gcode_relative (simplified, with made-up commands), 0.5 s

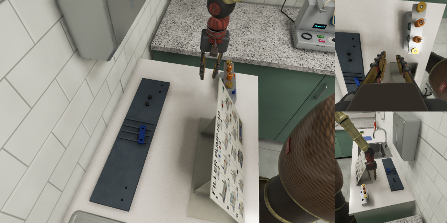R 545 -169 175, -1 -1 -100, -98 -21 1, 33. Base. Camera 480 479 779, 21 -56 -81, -94 -33 -1

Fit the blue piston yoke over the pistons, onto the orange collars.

G91 G1 X62.4 Y92.4 Z-28.4 A0.0 B0.1 C1.6 S33.0
